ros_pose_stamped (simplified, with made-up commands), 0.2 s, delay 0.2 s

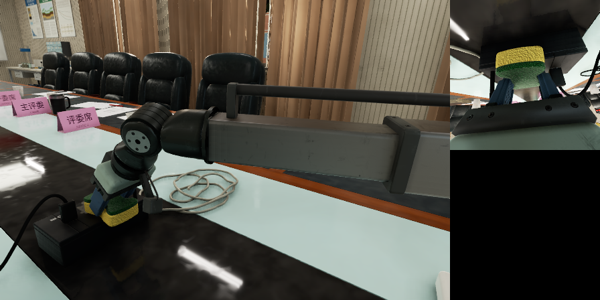R 502 942 79, 42 46 -78, -74 67 0, 47. Camera -5 790 359, 93 -15 -33, -15 -99 1
pose: {position: {x: 0.5022, y: 0.9421, z: 0.0792}, orientation: {x: -0.382, y: 0.863, z: 0.133, w: 0.303}}
gripper: {position: 0.0465}

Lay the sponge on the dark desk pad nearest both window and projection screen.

pose: {position: {x: 0.4852, y: 0.9235, z: 0.1152}, orientation: {x: -0.382, y: 0.864, z: 0.133, w: 0.301}}
gripper: {position: 0.0448}
